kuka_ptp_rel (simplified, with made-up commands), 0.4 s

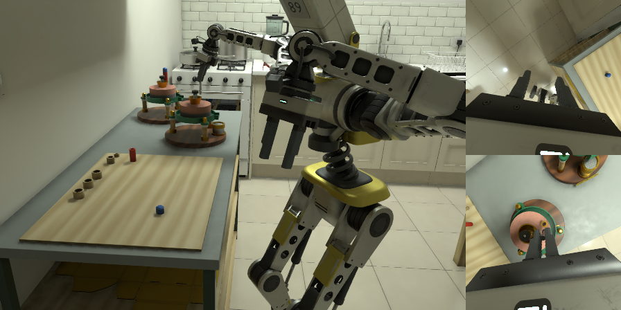R joints 69 131 -63 90 -80 81 10, 142 -698 257, 23 -26 -94, -74 -67 1, 9. L joints 132 65 -103 118 102 -97 -116, 397 281 294, 30 6 -95, 21 -98 0, 50. Torso joints 386. Base. Camera 797 861 575, -43 -82 -37, -89 46 2

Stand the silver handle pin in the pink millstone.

R: PTP_REL {A1 -0.46, A2 -2.40, A3 -0.48, A4 -2.95, A5 -0.19, A6 -0.86, A7 -0.73}
R: GRIP(0.0)
